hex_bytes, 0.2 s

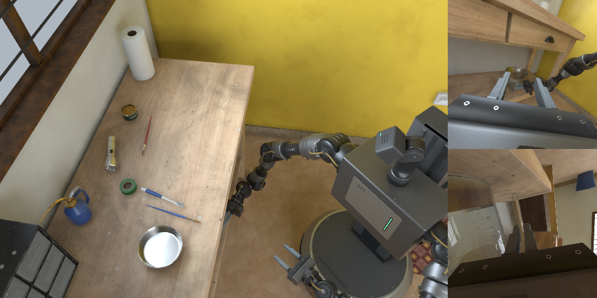R -104 1738 827, -55 20 -81, 83 3 -55, 10. L 147 1420 545, -69 6 72, 72 0 70, 50. Camera 2104, -4 80 60, 100 6 0

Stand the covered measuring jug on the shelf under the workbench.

85A7D882B812815809FED8008008008008008008C0
